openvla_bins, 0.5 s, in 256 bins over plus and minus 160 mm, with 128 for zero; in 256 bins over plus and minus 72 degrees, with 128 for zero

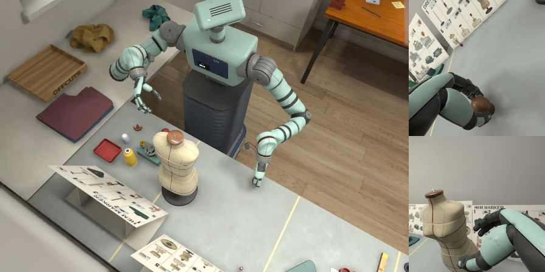R -189 -118 1101, 69 68 27, -52 71 -47, 50, tips 13 8 105, 17 70 105, 3 70 105. L 235 199 1342, -3 53 85, 12 -84 53, 24, tips 13 -23 104, 20 -59 105, 6 -60 105. Base. Camera 1263, 3 -53 -85

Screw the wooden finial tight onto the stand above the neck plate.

128 128 128 128 128 128 159 128 128 128 128 128 128 128 128 128 128 121 117 128 128 128 27 128 128 128 128 129 128 128 129 128 128 128 128
